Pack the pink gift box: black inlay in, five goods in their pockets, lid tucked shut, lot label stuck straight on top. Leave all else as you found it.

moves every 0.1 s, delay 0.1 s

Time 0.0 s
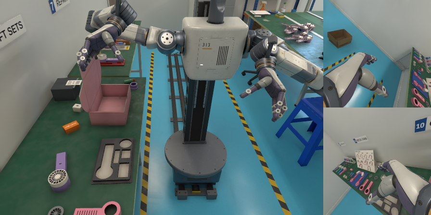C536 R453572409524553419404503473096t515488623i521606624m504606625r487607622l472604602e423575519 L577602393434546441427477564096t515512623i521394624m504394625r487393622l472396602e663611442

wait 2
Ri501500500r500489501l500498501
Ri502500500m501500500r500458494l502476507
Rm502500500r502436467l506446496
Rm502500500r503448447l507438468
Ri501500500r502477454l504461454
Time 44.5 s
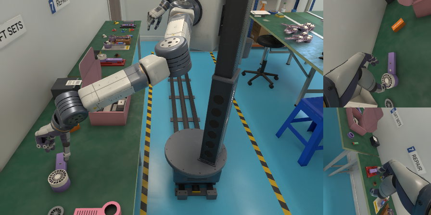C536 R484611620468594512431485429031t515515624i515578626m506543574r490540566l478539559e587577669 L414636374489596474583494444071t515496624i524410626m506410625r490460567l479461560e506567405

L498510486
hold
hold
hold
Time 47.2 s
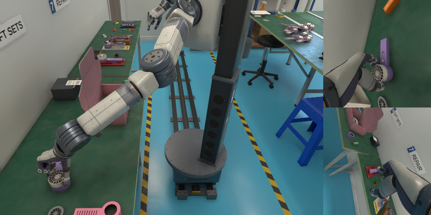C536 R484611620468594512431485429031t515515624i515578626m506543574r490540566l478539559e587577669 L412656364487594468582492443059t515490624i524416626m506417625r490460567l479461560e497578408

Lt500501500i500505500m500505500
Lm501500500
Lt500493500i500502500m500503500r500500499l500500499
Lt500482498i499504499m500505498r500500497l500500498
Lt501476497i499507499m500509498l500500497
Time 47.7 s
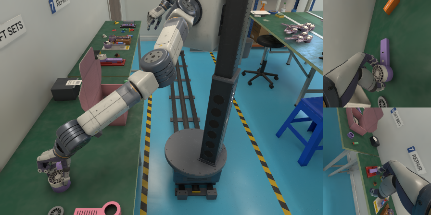C536 R484611620468594512431486429031t515515624i515578626m506543574r490540566l478539559e587577669 L412656364487594468582492443056t515491624i524419626m506420626r490460566l479461560e497578408

Lt501479497i499508499m500510498r500500497
L500496500t501479497i499511499m500512498r500500497l501500497
L500490500r500500497
L501479503499502499500r500500497l501499498
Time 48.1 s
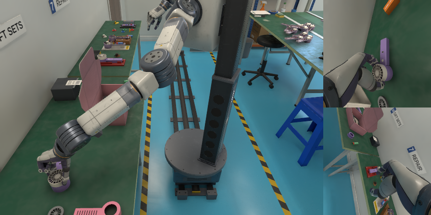C536 R484611620468594512431486429031t515515624i515578626m506543574r490540566l478539559e587577669 L412655364487594468582492443053t515487624i524419625m506419625r490460563l479461556e497578408

L503467510497504497500r500500497l500500498
L508459518495507495500
L512457526494509493500r500499497l500500498e527471492
L516458532494510492500
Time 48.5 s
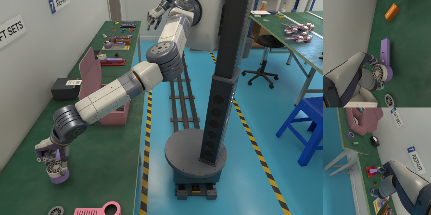C536 R484611620468594512431486429031t515515624i515578626m506543574r490540566l478539559e587577669 L414644368489593465578486440053t515487624i524419625m506420625r491460559l479461554e503569405

L519462536495510493500
L523468539496509494500r499499499l500499499
L525473542497508495500
L526477544498507495500
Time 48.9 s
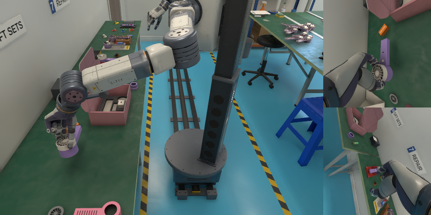C536 R484611620468594512431486429031t515515624i515578626m506543574r490540566l478539559e587577669 L420630380492591459569475432053t515487624i524419625m506420625r491459557l479460552e515558403

L525482546500506496500r500499499l500499499
L524487548501506497500
L522492549501505499500
L520496551502504500500e517493503
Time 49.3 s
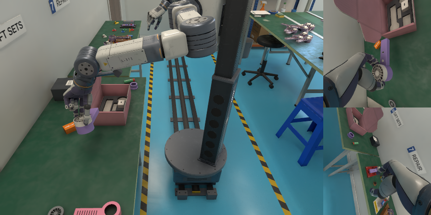C536 R484611620468594512431486429031t515515624i515578626m506543574r490540566l478539559e587577669 L431621398493590457560469426053t515487624i524419625m506420625r490458557l478459551e526551404

L517500552503503500500e511498502
L512506553504503501500
L507511553504502503500
L502516551505501504500
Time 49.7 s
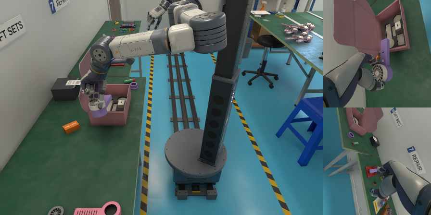C536 R484611620468594512431485429031t515515624i515578626m506543574r490540566l478539559e587577669 L439620422490591459556471422053t515487624i524419625m506420625r490458556l478459551e531549405

L496519551506500504500e484508497
L490523548507500505500
L484525543507499507500
L483524536507499507500
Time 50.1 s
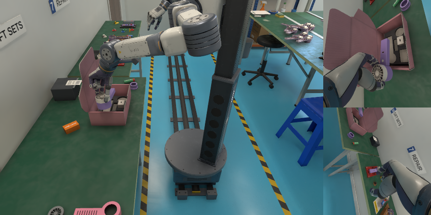C536 R484611620468594512431486429031t515515624i515578626m506543574r490540566l478539559e587577669 L437628443484593466557480420053t515487624i524419625m506420625r490458556l478459551e525551404

L486519527506499506500
L491512517504499504500
L496505507
hold
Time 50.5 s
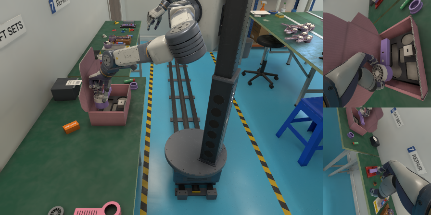C536 R483611620468594512431486429031t515515624i515578626m506543574r490540566l478539559e587577669 L431636455477594473559491420053t515487624i524419625m506420625r490458556l478459551e516556403

hold
hold
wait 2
L501500499
hold
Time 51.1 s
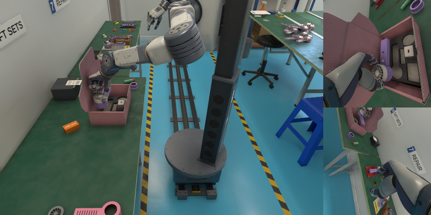C536 R484611620468594512431486429031t515515624i515578626m506543574r490540566l478539559e587577669 L431636455477594473559492420053t515487624i524419625m506420625r490458556l478459551e515556403

hold
L500499500
hold
L500500500501500500500e502504500
L500505499504500499500
L500510498507500499500
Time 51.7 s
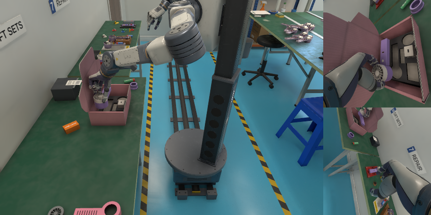C536 R484611620468594512431486429031t515515624i515578626m506543574r490540566l478539559e587577669 L431636455477594474559492420053t515487624i524419625m506420625r490458556l478459551e516556403

L500516497509500499500
L500521497510500499500
L500524498
L500523499503499500500
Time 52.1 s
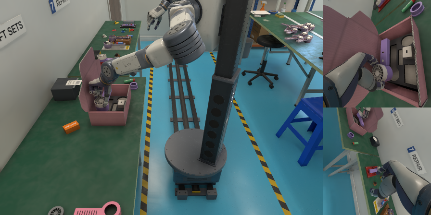C536 R484611620468594512431485429031t515515624i515578626m506543574r490540566l478539559e587577669 L431641454479596483559499419053t515487624i524419625m506420625r490458556l478459551e514555404

L500517500
L501511500500500500500
L501506500
L500504500
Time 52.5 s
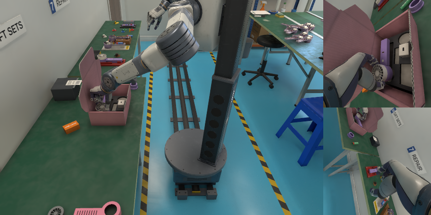C536 R484611620468594512431486429031t515515624i515578626m506543574r490540566l478539559e587577669 L431650454479597487559502420053t515487624i524419625m506420625r490458556l478459551e510556404

L500503500
L500503500
L500503500
L500503500
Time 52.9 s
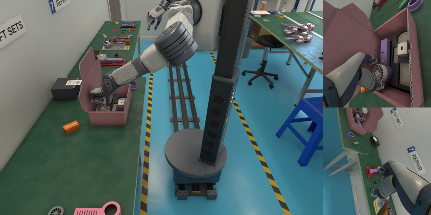C536 R484611620468594512431486429031t515515624i515578626m506543574r490540566l478539559e587577669 L431652454479597487559502420053t515487624i524419625m506420625r490458556l478459551e509557404

L501503503497500499500
L501503504494500500500
L500502505492500500500
L500501503493500500500
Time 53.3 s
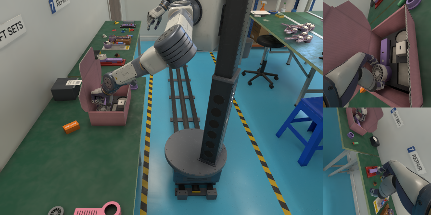C536 R484611620468594512431486429031t515515624i515578626m506543574r490540566l478539559e587577669 L431653454480597484559499419053t515487624i524419625m506420625r490458556l478459551e509560404

L500501502496500500500
hold
hold
hold
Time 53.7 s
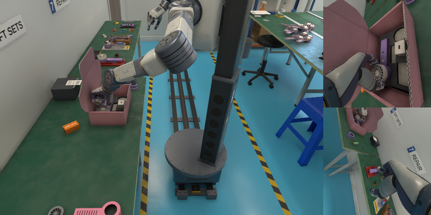C536 R484611620468594512431486429031t515515624i515578626m506543574r490540566l478539559e587577669 L431654455479595476559493420053t515487624i524419625m506420625r490458556l478459551e509563404

Lt501489499i500505500m500506499
Lt499500500i500501500m500501500
Lt500502500i500498500m500498500
Lt500504500i500496500m500496500
L500500500t500505500i500493500m500493500r500501502l500501501
Li500496500r500503503l501503503
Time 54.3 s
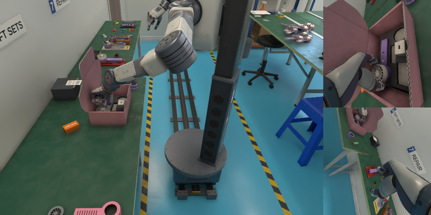C536 R484611620468594512431485429031t515515624i515578626m506543574r490540566l478539559e587577669 L431654455479595477559493420058t515490624i524417625m506417626r490458556l478459551e509563404

Lm500497500r500501506l500502505
Lr500501504
Lt500499500r500500504l500500503
Lt500499500
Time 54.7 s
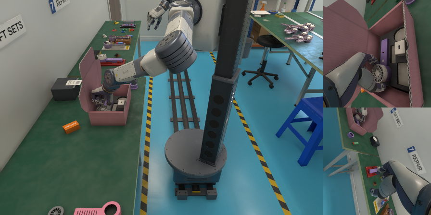C536 R484611620468594512431485429031t515515624i515578626m506543574r490540566l478539559e587577669 L431654455479595477559493420066t515494624i524413625m506412626r490460561l478461555e509563404

L500496500r500500502l501500502
L500489500r500500502
L500479500r500500502l501500502
L500470500r500500502e512490498
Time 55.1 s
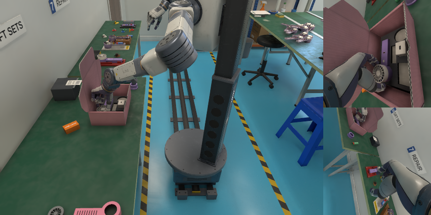C536 R484611620468594512431486429031t515515624i515578626m506543574r490540566l478539559e587577669 L431653455479595477559493420066t515493624i524413625m506412626r490460564l479461557e510562404

L500468500l500500502e514493498
L500472500e512495498
L500482500e507496499
L500492500e503496501
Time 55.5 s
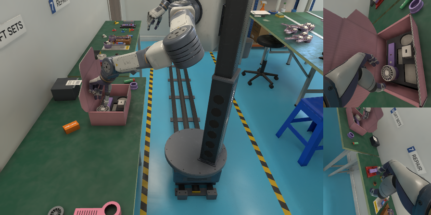C536 R484611620468594512431485429031t515515624i515578626m506543574r490540566l478539559e587576669 L431640455479595477559493420066t515493624i524413625m506412626r490460566l479461560e515559403

hold
hold
hold
L500500500
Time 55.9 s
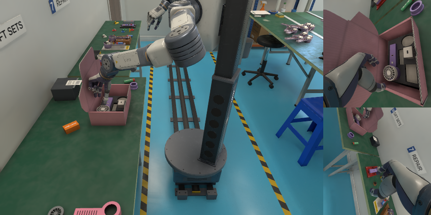C536 R484611620468594512431486429031t515515624i515578626m506543574r490540566l478539559e587577669 L431638455479595477559493420066t515493624i524413625m506412626r490460566l479461560e516558403

Lt500502500i499497500m500506498
Lt500508501i496491501m499522490
Lt500514500i494485500m499537472
Lt500516498i493485498m500536460
Lm502522461
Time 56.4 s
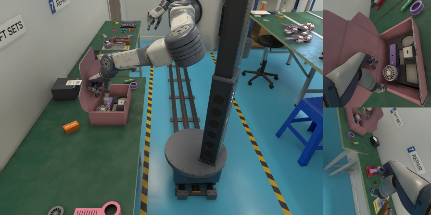C536 R484611620468594512431485429031t515515624i515578626m506543574r490540566l478539559e587577669 L431638455479595477559493420067t515501625i520403626m504435615r490460566l479461560e516558403

Lm502508476
Lm500501491
Lm500500496
hold
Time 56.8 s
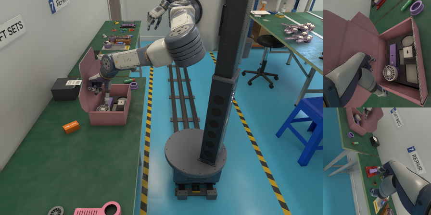C536 R484611620468594512431486429031t515515624i515578626m506543574r490540566l478539559e587577669 L431638455479595477559493420071t515512623i516394624m506456575r490460566l479461560e516558403

hold
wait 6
L502496490497501500500t500489502i499506502
L505492478493503499500i499511502
L509488464490505498500i499511501
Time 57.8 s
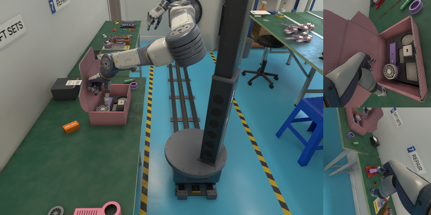C536 R484611620468594512431486429031t515515624i515578626m506543574r490540566l478539559e587577669 L431637453479594474558491419065t515507624i515397625m506456574r490460566l479461560e516557403

L511485455488507498500t500495500i500504500e522484502
L510483451486509497500t500497500i500503500e522485502
L508481450485509497500t500497500i500503500e518487503
L506480450485510496500t500496501i500506501l500500499e514487503
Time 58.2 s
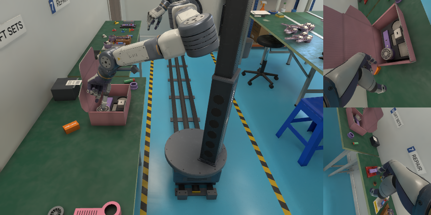C536 R484611620468594512431485429031t515515624i515578626m506543574r490540566l478539559e587577669 L435631436479590462551477417054t515499625i515405626m506456574r490460566l479461560e525551404

L504479451485511496500t500499500i500502500e510489503
L501477452485512495500t500494500i500504500e505491502
L498477455486512494500t501487500i501511500m500500497r500500497l501499498
L494478459487513493500t500502500i500498500m500500501r500499500l501500500
